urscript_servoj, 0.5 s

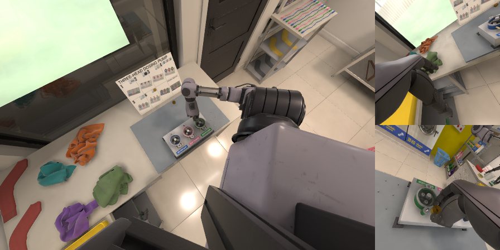R joints -16 40 107 73 -101 -111, 242 -378 939, 0 0 -100, -56 83 0, 20, tips 15 30 124, 22 64 125, 5 65 125, -12 42 56, -28 40 51. L joints -39 2 143 13 -69 -19, 250 240 1022, 0 0 -100, -94 34 0, 96, tips 15 12 123, 26 -105 124, 5 -106 125, -16 -106 122, -40 -102 103. Torso joints 647. Base. Camera 177 -49 1732, 10 -30 -95, -94 -33 0
servoj([-0.2714, 0.6974, 1.8610, 1.2664, -1.7707, -1.9303]) # right
rq_move(203) # right
set_thumb([0.015, 0.030, 0.124]) # right
set_index([0.022, 0.064, 0.125]) # right
set_middle([0.005, 0.065, 0.125]) # right
set_ring([-0.012, 0.042, 0.056]) # right
set_little([-0.028, 0.040, 0.051]) # right
servoj([-0.6875, 0.0426, 2.5011, 0.2314, -1.2010, -0.3279]) # left
rq_move(0) # left
set_thumb([0.015, 0.012, 0.123]) # left
set_index([0.026, -0.105, 0.124]) # left
set_middle([0.005, -0.106, 0.125]) # left
set_ring([-0.016, -0.106, 0.122]) # left
set_little([-0.040, -0.102, 0.103]) # left
set_torso([0.647])
set_base([0.000, 0.000, 0.0000])

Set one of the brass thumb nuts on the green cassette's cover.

servoj([-0.3203, 0.7241, 1.8895, 1.2839, -1.7442, -1.9453]) # right
rq_move(242) # right
set_thumb([0.017, 0.047, 0.119]) # right
set_index([0.021, 0.054, 0.123]) # right
set_middle([0.005, 0.057, 0.122]) # right
set_little([-0.027, 0.040, 0.051]) # right
set_base([0.000, 0.000, 0.0002])
